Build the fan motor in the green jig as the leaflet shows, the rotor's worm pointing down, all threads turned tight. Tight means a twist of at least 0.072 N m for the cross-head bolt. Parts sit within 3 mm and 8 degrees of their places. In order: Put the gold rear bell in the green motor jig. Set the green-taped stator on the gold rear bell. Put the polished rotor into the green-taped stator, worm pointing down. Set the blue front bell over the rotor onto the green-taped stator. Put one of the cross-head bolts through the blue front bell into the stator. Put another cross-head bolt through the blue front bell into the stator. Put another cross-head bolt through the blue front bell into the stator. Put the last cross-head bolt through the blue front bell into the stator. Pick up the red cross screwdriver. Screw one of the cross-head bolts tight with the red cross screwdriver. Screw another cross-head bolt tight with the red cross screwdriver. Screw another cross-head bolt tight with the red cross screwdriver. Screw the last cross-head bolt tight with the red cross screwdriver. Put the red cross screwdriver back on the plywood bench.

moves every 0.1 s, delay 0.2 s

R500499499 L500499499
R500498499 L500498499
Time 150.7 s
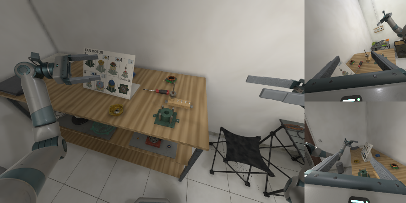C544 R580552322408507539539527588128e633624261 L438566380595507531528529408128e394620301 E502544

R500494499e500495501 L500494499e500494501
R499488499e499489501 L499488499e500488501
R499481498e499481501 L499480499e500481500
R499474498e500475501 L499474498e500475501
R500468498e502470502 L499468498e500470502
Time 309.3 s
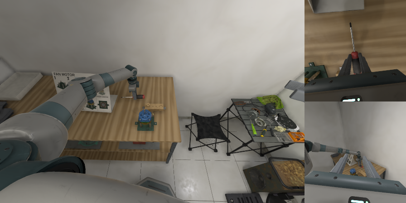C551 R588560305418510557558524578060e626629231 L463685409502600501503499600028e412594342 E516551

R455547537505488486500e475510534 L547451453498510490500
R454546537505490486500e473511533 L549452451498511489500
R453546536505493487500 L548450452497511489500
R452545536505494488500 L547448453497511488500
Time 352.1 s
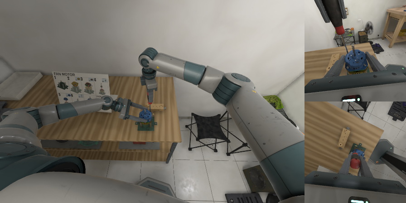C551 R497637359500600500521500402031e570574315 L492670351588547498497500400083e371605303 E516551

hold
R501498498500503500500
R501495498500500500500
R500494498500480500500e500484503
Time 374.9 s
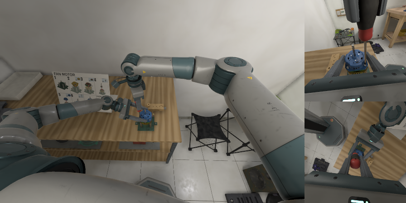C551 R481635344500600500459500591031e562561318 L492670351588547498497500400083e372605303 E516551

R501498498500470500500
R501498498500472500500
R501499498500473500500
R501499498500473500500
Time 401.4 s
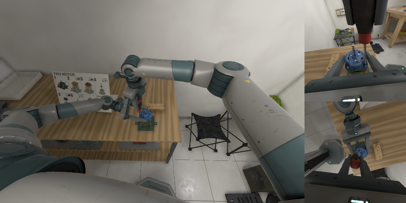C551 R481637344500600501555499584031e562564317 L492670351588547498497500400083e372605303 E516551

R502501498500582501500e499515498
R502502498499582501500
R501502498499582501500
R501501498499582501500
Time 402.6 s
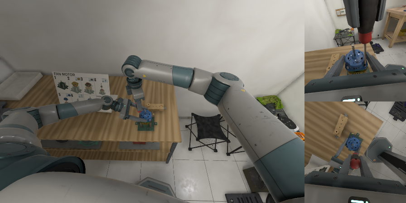C551 R482637344500600500529500404031e562574316 L492670351588547498497500400083e372605303 E516551

hold
hold
R500498498500502500500
R500495498500500501500
R500494499499480501500
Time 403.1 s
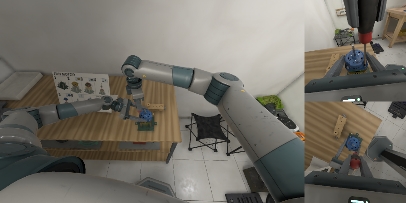C551 R481637344500600500527500404031e562574316 L492670351588547498497500400083e372605303 E516551

R501494499499456501500e500485503
R501496499500436500500
R501497499500425500500
R501498499500421500500
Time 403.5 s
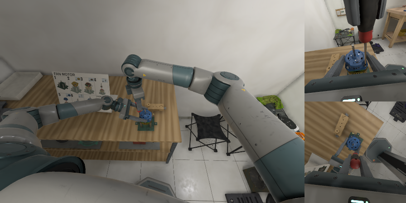C551 R481636344500600499548500412031e562571316 L492670351588547498497500400083e372605303 E516551

R500498499500419500500
R500498499500419501500
R500499499500419501500
R500499499500419501500
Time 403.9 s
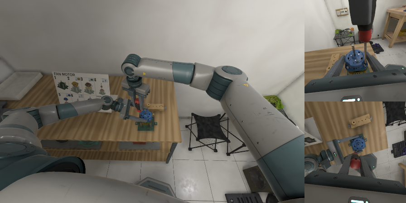C551 R481636344500600500593499465031e562568317 L492670351588547498497500400083e372605303 E516551

R501499499500418500500
R500498498500418500500
R500499498500418500500
R500499498500418500500
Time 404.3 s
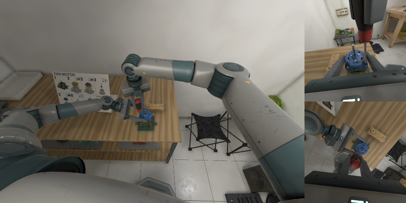C551 R481636344500600500583500556031e562564317 L492670351588547498497500400083e372605303 E516551

R501499498500418501500
R501498498500419501500
R501498497500419501500
R501499497500423500500
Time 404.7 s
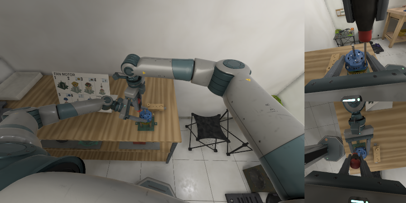C551 R481636344500600500513500599031e562562318 L492670351588547498497500400083e372605303 E516551

R501499498500437500500
R501499498500452500500
R500498499500464500500
R501498498500470500500
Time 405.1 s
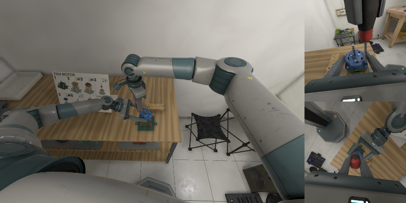C551 R481636344500600500446500584031e562561318 L492670351588547498497500400083e372605303 E516551

R501499498500472500500
R501499498500473500500
R501499498501473500500
R501499499501473500500
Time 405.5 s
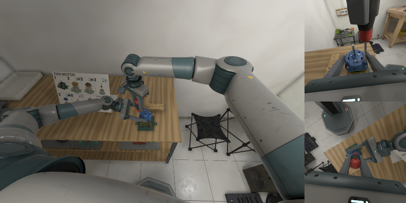C551 R481636344500600500418500557031e562560318 L492670351588547498497500400083e372605303 E516551

R501499498500473500500
R501499499500473500500
R501498498500473500500
R501498498500473500500
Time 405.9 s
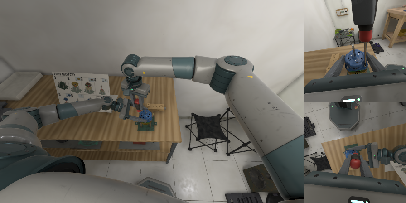C551 R481636344500600500405500532031e562560318 L492670351588547498497500400083e372605303 E516551

R501498498500463500500
R501499498500448500500
R501501499500446500500
R501505499500460500500
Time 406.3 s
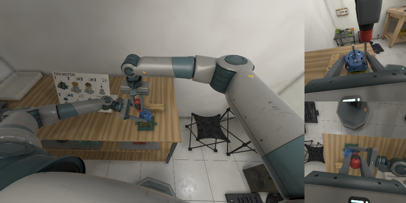C551 R481636344500600500400500500031e562559318 L492670351588547498497500400083e372605303 E516551

R501506499500491500500
R501505498500526500500
R500502498500554500500
R500501498500571500500
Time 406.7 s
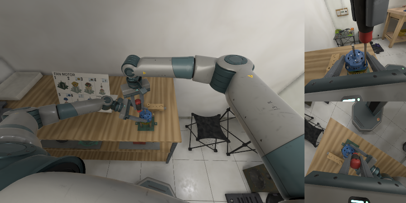C551 R481637344500600500407500464031e562560318 L492670351588547498497500400083e372605303 E516551

R500502499500578500500e499510499
R501502499500581500500
R501502499500577500500
R501502499500564500500
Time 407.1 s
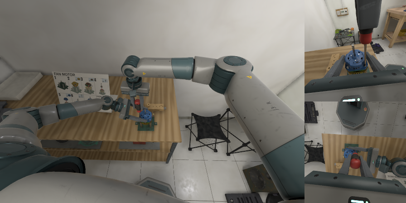C551 R481637344500600500405500532031e561561318 L492670351588547498497500400083e372605304 E516551

R501501498500549500500
R501501498500537500500
R501501498500531500500
R501501498500529500500
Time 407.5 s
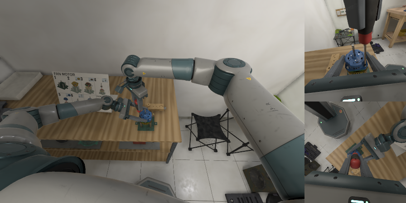C551 R481637344500600500440500580031e562562318 L492670351588547498497500400083e372605304 E516551

R501501498500528500500
R501501498500528500500
R501501498500528500500
R501501498500528500500
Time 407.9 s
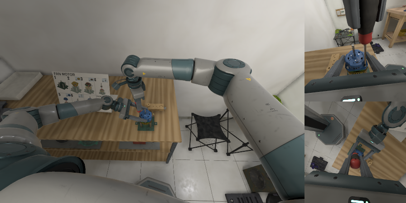C551 R481637344500600500471500596031e562563318 L492670351588547498497500400083e372605304 E516551

R501501498500527500500
R501501498500527500500
R501501498499528500500
R502501498499538500500
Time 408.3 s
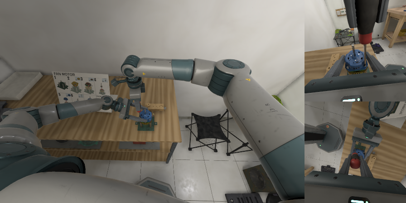C551 R481637344500600501495499600031e562563318 L492670351588547498497500400083e372605304 E516551

R502501498499553500500
R502501498500567500500
R502502498500576500500e499514498
R502502498500579500500
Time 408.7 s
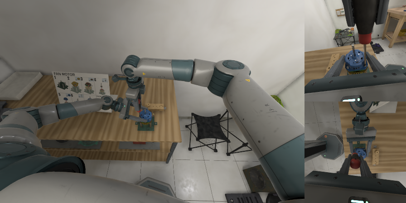C551 R481637344500600500538500592031e562564317 L492670351588547498497500400083e372605303 E516551

R502501498499580500500e499506499
R502501498499580501500
R501502498499580501500
R501502497500581500500
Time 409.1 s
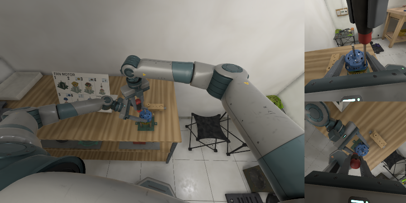C551 R481637344500600500593499537031e562566317 L492670351588547498497500400083e372605303 E516551

R501502497500582500500
R501502497500582500500
R501502497500582501500
R501502498500580501500
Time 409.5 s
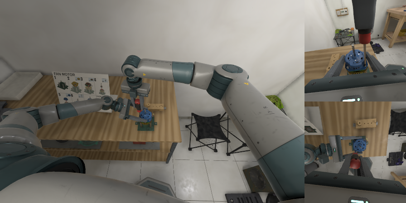C551 R481637344501600500590500456031e562568317 L492670351588547498497500400083e372605303 E516551

R501501498500561501500
R501501498500538501500
hold
hold
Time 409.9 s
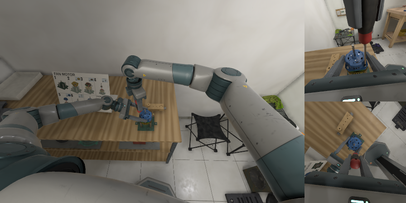C551 R481637344501600500536500407031e562570317 L492670351588547498497500400083e372605303 E516551

hold
hold
R500498498500503500500
R500495498500500500500
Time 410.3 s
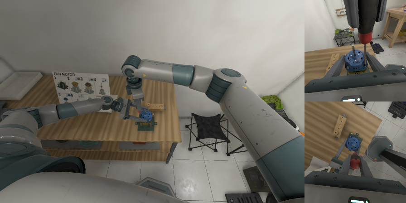C551 R481637344500600500527500404031e562571317 L492670351588547498497500400083e372605303 E516551

R500494499499481500500
R501494499499456501500
R501496499500435501500
R501497499500425501500
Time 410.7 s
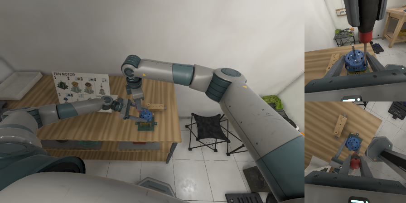C551 R481636344500600500540499408031e562569317 L492670351588547498497500400083e372605303 E516551

R501498499500421500500
R500499499500419500500
R500499499500419500500
R500499499500419501500
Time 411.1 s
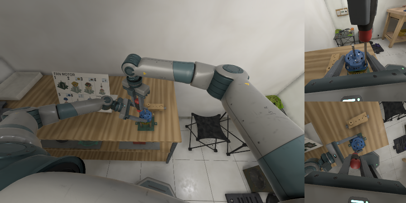C551 R481636344500600499593500464031e562566317 L492670351588547498497500400083e372605303 E516551

R500498499500419501500
R500499498500418501500
R501499498501418500500
R500499498501418500500
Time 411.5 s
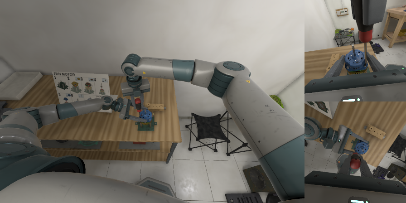C551 R481636344500600499589500546031e562564317 L492670351588547498497500400083e372605303 E516551

R500498498500418500500
R500498498500418500500
R501499498500419500500
R501499498500419500500
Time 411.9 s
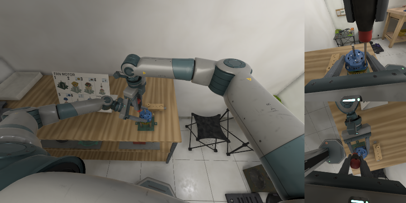C551 R481636344500600500524500597031e562562318 L492670351588547498497500400083e372605303 E516551

R501499498500423500500
R501498498500437500500
R500498498500452500500
R501498498500464500500
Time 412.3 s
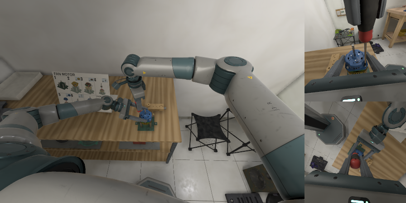C551 R481636344500600500447500585031e562560318 L492670351588547497497500400083e372605303 E516551

R501499498500470500500
R501499498500472500500
R501499498500473500500
R501499498500473500500
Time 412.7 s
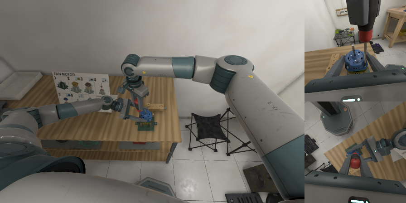C551 R481636344500600500423500563031e562560318 L492670351588547498497500400083e372605303 E516551

R501499498500473500500
R501499498500473500500
R501499499500473500500
R501499499500473500500
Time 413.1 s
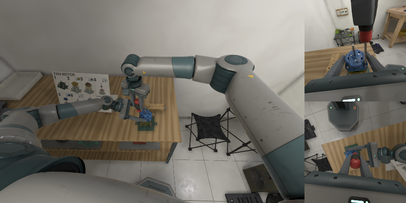C551 R481636344500600500408500539031e562559318 L492670351588547497497500400083e372605303 E516551

R501499499500473500500
R501498498500463500500
R501498498500448500500
R501500498500446500500
